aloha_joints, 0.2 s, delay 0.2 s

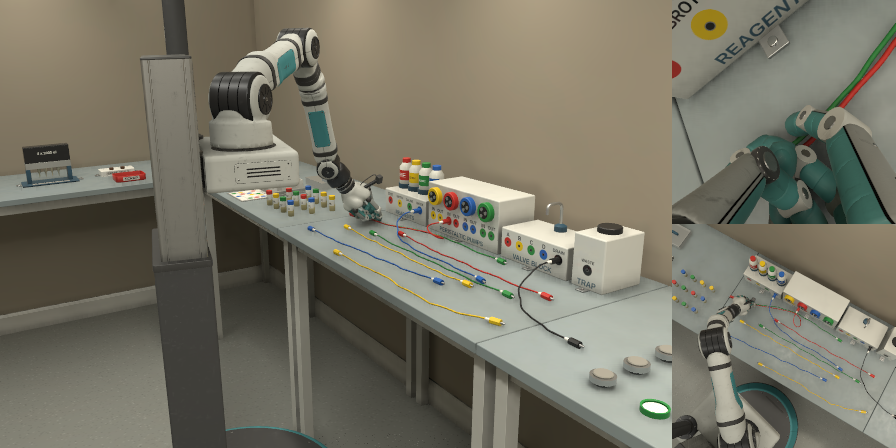R joints -55 67 88 -105 27 -38, 529 486 12, 63 15 -76, -74 -17 -65, 21, tips 0 30 93, 15 -5 147, -3 -9 128, 7 -12 110, -15 -3 146. Torso joints 767. Base. Camera -124 -1477 578, 25 93 -27, 96 -27 -3
[-0.963, 1.167, 1.544, -1.838, 0.465, -0.670, 0.13, 0.000, 0.030, 0.093, 0.015, -0.005, 0.147, -0.003, -0.009, 0.128, 0.007, -0.012, 0.110, -0.015, -0.003, 0.146, 0.767, 0.000, 0.000, 0.000]

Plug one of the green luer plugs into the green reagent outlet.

[-0.991, 1.083, 1.647, -1.838, 0.481, -0.640, 0.17, 0.000, 0.028, 0.099, 0.015, -0.005, 0.147, -0.009, -0.014, 0.120, 0.011, -0.015, 0.102, -0.016, -0.004, 0.146, 0.767, 0.000, 0.000, 0.000]
